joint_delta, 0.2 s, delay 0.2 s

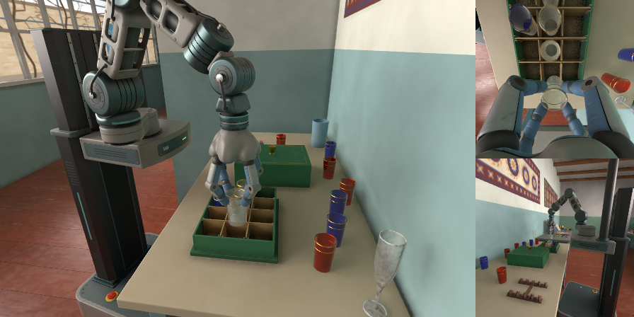R joints 62 -54 24 111 0 45 24, 503 -200 170, 1 -1 -100, 85 -53 1, 42, tips 0 -31 157, 29 0 157, 0 30 157, -32 0 157. Torso joints 564. Base. Camera 708 -690 481, -35 85 -39, 93 37 -2

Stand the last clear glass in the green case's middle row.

R500481500542496461521485t500509497i485500494m500486495r514500494 B500500500
